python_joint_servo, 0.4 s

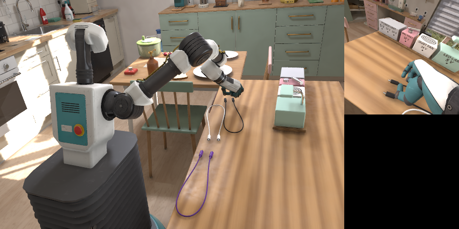R joints -11 133 90 -95 46 -64, 579 -495 829, 34 7 -94, 19 -98 0, 9, tips 18 29 106, 18 64 108, 7 44 75, -10 40 66, -21 39 59. Torso joints 122. Base. Camera -751 -739 1468, 80 36 -47, 35 -93 -10
arm.servo_j([-0.199, 2.327, 1.564, -1.661, 0.796, -1.125])
arm.gripper.move(0.009)
arm.move_thumb(0.018, 0.029, 0.106)
arm.move_index(0.018, 0.064, 0.108)
arm.move_middle(0.007, 0.044, 0.075)
arm.move_ring(-0.010, 0.040, 0.066)
arm.move_little(-0.021, 0.039, 0.059)
torso.move(0.122)
base.move(0.000, 0.000, 0.000)

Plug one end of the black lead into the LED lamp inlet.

arm.servo_j([-0.320, 2.352, 1.484, -1.635, 0.680, -1.153])
arm.move_thumb(0.018, 0.030, 0.107)
arm.move_ring(-0.010, 0.041, 0.066)
